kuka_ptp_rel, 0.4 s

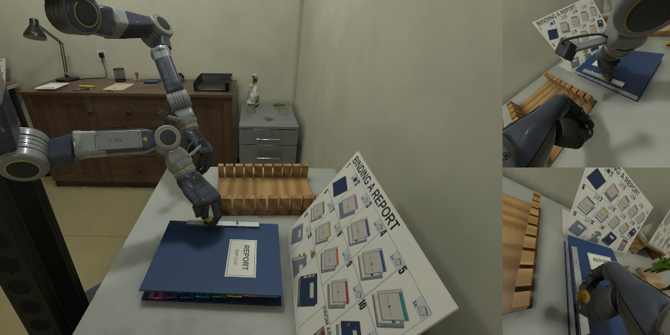R joints 83 -26 -101 78 -60 -67 69, 430 -36 60, 0 1 -100, 79 -61 0, 18, tips 16 29 124, 24 61 125, 6 63 125, -10 44 56, -22 42 50. L joints 58 76 -138 101 42 -13 51, 370 145 98, -21 -21 -96, -85 52 7, 0, tips 15 -42 124, 22 -51 126, 4 -49 125, -12 -51 122, -28 -53 109. Torso joints 680. Base. Camera 519 -672 561, 4 88 -48, 100 -4 1

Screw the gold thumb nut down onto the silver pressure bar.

R: PTP_REL {A1 -1.14, A2 1.35, A3 0.40, A4 0.87, A5 1.99, A6 1.09, A7 -2.22}
R: GRIP(21.1)
R: SET_thumb({thumb_x 0.0, thumb_y -21.1, thumb_z 6.4})
R: SET_index({index_x 2.1, index_y 11.9, index_z 3.8})
R: SET_middle({middle_x 0.5, middle_y 13.3, middle_z 5.1})
L: PTP_REL {A1 -0.10, A2 0.04, A3 -0.02, A4 -0.07, A5 0.09, A6 0.07, A7 0.01}
L: GRIP(0.3)
